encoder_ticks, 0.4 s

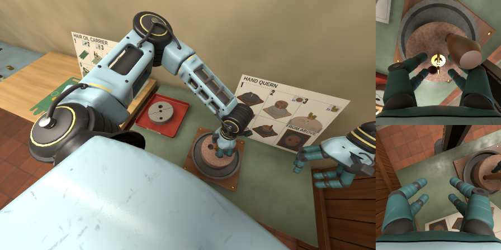R joints 101 52 -103 105 -64 97 147, 376 -205 251, -42 4 -91, 8 100 1, 41, tips 19 -29 131, 19 29 131, -19 29 131, -19 -28 131. L joints 98 24 -116 118 -95 67 -44, 343 47 128, 0 0 -100, -73 -68 0, 37, tips 19 25 131, 19 -28 131, -19 -28 131, -19 28 131. Torso joints 742. Base. Head 37 60. Camera 107 40 646, 40 31 -86, 60 -80 0
3199,2641,874,3248,1325,3156,3723,41,19,-29,131,19,29,131,-19,29,131,-19,-28,131,3160,2326,726,3396,971,2805,1552,37,19,25,131,19,-28,131,-19,-28,131,-19,28,131,742,0,0,2048,2470,2726

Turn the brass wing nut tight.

3199,2641,874,3248,1325,3156,3723,41,19,-28,131,19,29,132,-19,29,131,-19,-29,131,3155,2323,722,3393,963,2801,1554,20,19,17,131,19,-20,131,-19,-20,131,-19,20,131,742,0,0,2048,2468,2727
